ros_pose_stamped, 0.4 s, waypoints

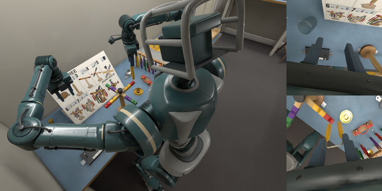R 393 -70 328, 0 0 -100, 88 -47 1, 33. L 500 285 256, 0 0 -100, 1 -100 0, 46. Base. Camera -150 354 851, 47 -44 -76, -70 -71 -3
right_pose: {position: {x: 0.3935, y: -0.0703, z: 0.3277}, orientation: {x: 0.858, y: 0.513, z: 0.000, w: 0.003}}
right_gripper: {position: 0.0335}
left_pose: {position: {x: 0.5000, y: 0.2853, z: 0.2556}, orientation: {x: 1.000, y: 0.006, z: 0.000, w: 0.002}}
left_gripper: {position: 0.0458}
base: {forward: 0.0000, left: 0.0000, turn_left: 0.000}

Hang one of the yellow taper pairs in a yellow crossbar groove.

right_pose: {position: {x: 0.3723, y: 0.0658, z: 0.3370}, orientation: {x: 0.720, y: 0.693, z: 0.003, w: -0.001}}
right_gripper: {position: 0.0312}
left_pose: {position: {x: 0.5001, y: 0.2853, z: 0.2556}, orientation: {x: 1.000, y: 0.006, z: 0.000, w: 0.003}}
base: {forward: 0.0000, left: -0.0002, turn_left: 0.000}
